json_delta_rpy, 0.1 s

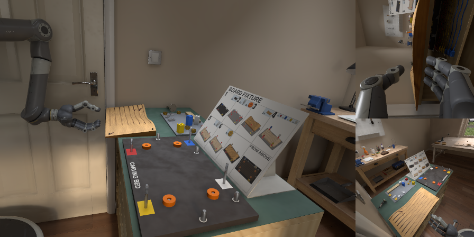R 585 83 29, 98 -21 -5, -5 1 -100, 52, tips 0 -39 176, 30 36 178, 0 36 178, -30 37 178. Base. Camera 419 -1029 407, 48 82 -32, 87 -48 9

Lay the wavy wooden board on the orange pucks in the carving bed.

{"arm": {"position": {"x": 10.3, "y": -2.2, "z": -2.8}, "rotation": {"roll": -0.1, "pitch": -0.3, "yaw": 0.0}}}
